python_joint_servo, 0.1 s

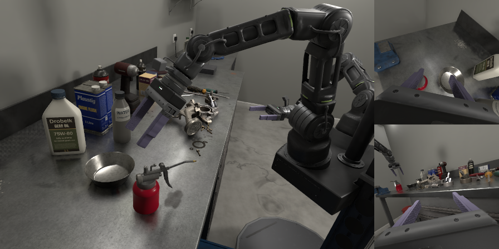R joints 31 54 13 117 75 64 8, 463 5 904, 23 97 2, 97 -23 1, 95. L joints 75 -9 3 100 -26 35 34, 167 764 1105, 1 62 -78, 100 3 3, 76. Torso joints 545. Camera -344 930 1426, 75 -46 -47, -48 -87 8
right.servo_j([0.538, 0.935, 0.223, 2.044, 1.306, 1.117, 0.133])
right.gripper.move(0.095)
left.servo_j([1.304, -0.164, 0.055, 1.742, -0.458, 0.618, 0.602])
left.gripper.move(0.076)
torso.move(0.545)

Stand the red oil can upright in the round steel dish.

right.servo_j([0.538, 0.934, 0.223, 2.045, 1.306, 1.117, 0.133])
left.servo_j([1.323, -0.207, 0.004, 1.809, -0.433, 0.630, 0.591])
